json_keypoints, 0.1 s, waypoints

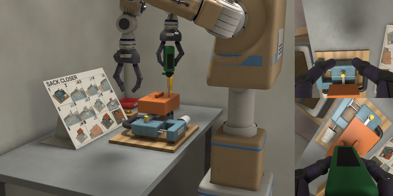R 327 -84 302, 4 1 -100, 82 57 3, 34, tips 0 -24 144, 0 27 146. L 383 195 241, 0 0 -100, 100 0 0, 27, tips 0 22 146, 0 -22 146. Base. Camera -221 1372 512, 40 -89 -23, -91 -41 0
{"right": {"points": [322.6, -85.1, 421.9, 304.9, -99.6, 301.1, 349.1, -68.7, 302.9], "thumb": [0.0, -23.8, 144.1], "index": [0.0, 26.8, 145.8]}, "left": {"points": [383.0, 195.6, 361.0, 406.5, 195.3, 241.0, 359.3, 195.2, 241.0], "thumb": [0.0, 22.1, 145.9], "index": [0.0, -21.7, 146.3]}, "base": [0.0, 0.0, 0.000]}

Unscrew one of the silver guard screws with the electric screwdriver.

{"right": {"points": [323.7, -85.8, 429.6, 311.4, -96.7, 309.1, 344.1, -73.7, 310.3], "thumb": [0.0, 17.3, 119.8], "index": [0.0, -31.6, 104.7]}, "left": {"points": [383.6, 196.1, 360.8, 407.1, 195.3, 240.7, 359.3, 195.5, 240.8], "thumb": [0.0, 22.3, 146.0], "index": [0.0, -22.1, 146.4]}}
